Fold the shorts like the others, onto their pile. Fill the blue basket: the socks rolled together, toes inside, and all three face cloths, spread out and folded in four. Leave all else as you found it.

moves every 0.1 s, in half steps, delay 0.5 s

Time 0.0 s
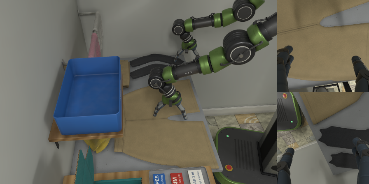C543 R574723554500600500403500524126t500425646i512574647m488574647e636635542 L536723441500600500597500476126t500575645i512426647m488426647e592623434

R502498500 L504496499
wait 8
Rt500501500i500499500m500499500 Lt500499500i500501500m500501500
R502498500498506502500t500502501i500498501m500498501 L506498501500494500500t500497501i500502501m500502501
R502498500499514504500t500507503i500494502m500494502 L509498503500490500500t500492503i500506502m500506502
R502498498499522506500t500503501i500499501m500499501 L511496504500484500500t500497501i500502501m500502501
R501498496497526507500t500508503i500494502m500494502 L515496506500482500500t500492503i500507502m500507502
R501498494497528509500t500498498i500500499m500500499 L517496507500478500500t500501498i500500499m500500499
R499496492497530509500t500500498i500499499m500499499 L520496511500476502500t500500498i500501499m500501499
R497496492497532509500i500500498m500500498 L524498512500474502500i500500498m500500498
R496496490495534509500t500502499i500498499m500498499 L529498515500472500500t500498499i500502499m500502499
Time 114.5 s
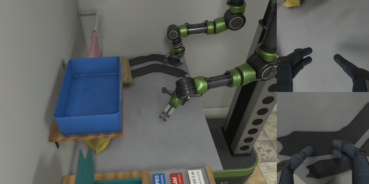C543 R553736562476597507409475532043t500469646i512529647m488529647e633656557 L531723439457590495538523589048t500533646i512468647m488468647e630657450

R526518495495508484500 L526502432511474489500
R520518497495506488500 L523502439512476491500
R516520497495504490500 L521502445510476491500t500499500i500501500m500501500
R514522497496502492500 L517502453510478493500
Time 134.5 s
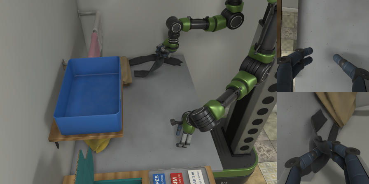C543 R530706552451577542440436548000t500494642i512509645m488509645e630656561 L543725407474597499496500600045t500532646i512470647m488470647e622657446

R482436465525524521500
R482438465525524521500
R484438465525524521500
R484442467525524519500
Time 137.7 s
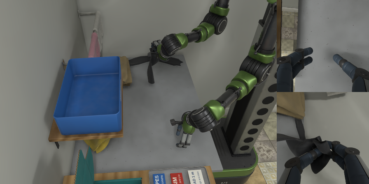C543 R521684529469531590490405530000t500495642i512508645m488509645e601654542 L543725406474597499496500600045t500532646i512470647m488470647e622657446

R521554449471506492500
R523554447471506492500
R523552447472506494500
R521552445472506494500
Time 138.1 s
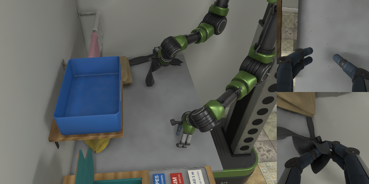C543 R524692523474543586488410541000t500495642i512508645m488509645e600653540 L543725406474597499496500600045t500532646i512470647m488470647e622657446

R521550447472506494500
R521550449473508492500
R521550451471508492500
R521548453472508494500
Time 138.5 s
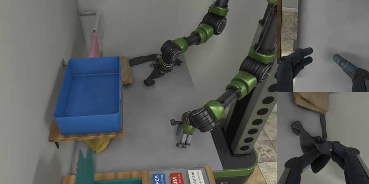C543 R527701514479557580486418555000t500495642i512508645m488509645e599653538 L543725406474597499496500600045t500532646i512470647m488470647e622657446

R519548453470506496500
R519546453470506496500
R519546453470506496500
R519546455470508496500
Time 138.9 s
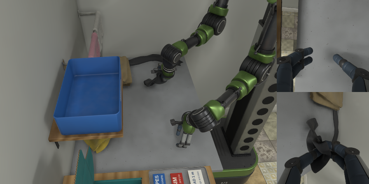C543 R530710505484569571485427567000t500495642i512508645m488509645e598652537 L543725406474597499496500600045t500532646i512470647m488470647e622657446

R519546455468508496500
R519546455468508496500
R521546455468506496500
R521544455470506496500
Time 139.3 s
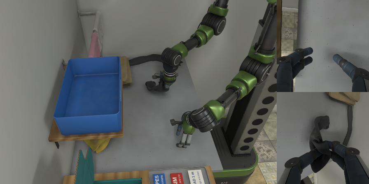C543 R533718496489580560486439578000t500495642i512508645m488509645e598652537 L543725406474597499496500600045t500532646i512470647m488470647e622657446

R519542455470506496500
R517542455470508496500
R517540455470508498500
R518540457472506498500
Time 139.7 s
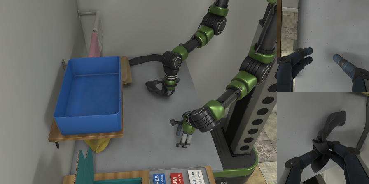C543 R536726488493589546488454588000t500495642i512508645m488509645e599652538 L543725406474597499496500600045t500532646i512470647m488470647e622657446

R520538457472506498500
R519540455474504497500
R519540453476504497500
R519540451478504499500
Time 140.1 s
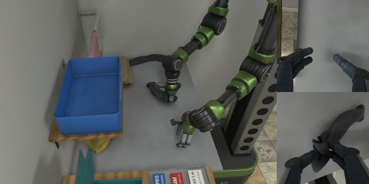C543 R539733480497595531491469595000t500494642i512508645m488509645e599653538 L543725406474597499496500600045t500532646i512470647m488470647e622657446

R519540453478504499500
R519538455480504499500
R516530463480504499500
R512522471482502499500
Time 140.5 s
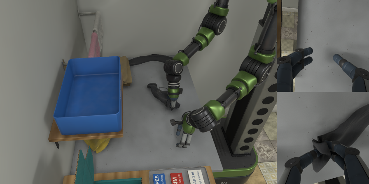C543 R542740472499599517493483598000t500494642i512508645m488509645e599652538 L543725406474597499496500600045t500532646i512470647m488470647e622657446

R509514483
R506506494492502500500
hold
R502500502
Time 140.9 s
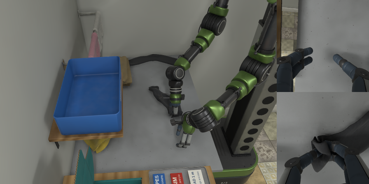C543 R545746464500600506495494600000t500494642i512508645m488509645e598651535 L543725406474597499496500600045t500532646i512470647m488470647e622657446

hold
hold
R502500498t500515492
R502502496t500509496i500491496m500491496
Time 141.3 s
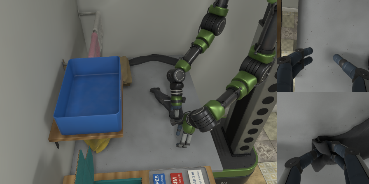C543 R546748462500600501496499600000t500494642i512508645m488509645e598651535 L543725406474597499496500600045t500532646i512470647m488470647e622657446

R502504494500498500500t500496502i500501500m500501500
R502504494t500489503i500507501m500507501
R504504494t500485503i500511501m500511501
R504504494t500487503i500509501m500509501
R504504494t500484502i500513501m500513501
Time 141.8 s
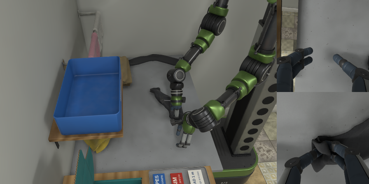C543 R546748462500600500497500600000t500494642i512508645m488509645e597651534 L543725406474597499496500600045t500532646i512470647m488470647e622657446

R504504496t500486502i500511501m500511501
R504504496t500484502i500512501m500513501
R504504496t500485501i500511500m500512500
R504504496t500487501i500510500m500510500
